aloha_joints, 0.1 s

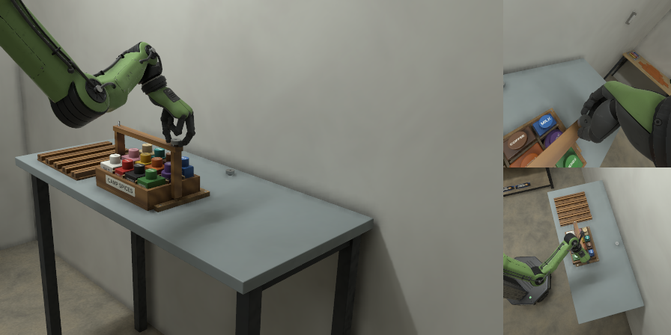R joints 12 32 93 -104 93, 461 -445 181, 10 9 -99, -14 -99 -10, 23, tips 14 25 125, 24 64 125, 6 63 125, -10 42 56. Torso joints 923. Base. Camera -808 -908 557, 93 19 -32, 21 -98 4
[0.218, 0.562, 1.631, -1.822, 1.623, 0.24, 0.014, 0.025, 0.125, 0.024, 0.064, 0.125, 0.006, 0.063, 0.125, -0.010, 0.042, 0.056, 0.923, 0.000, 0.000, 0.000]

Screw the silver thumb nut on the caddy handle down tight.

[0.128, 0.593, 1.717, -1.655, 1.339, 0.32, 0.014, 0.021, 0.125, 0.024, 0.069, 0.125, 0.006, 0.068, 0.125, -0.010, 0.042, 0.056, 0.923, 0.000, 0.000, 0.000]
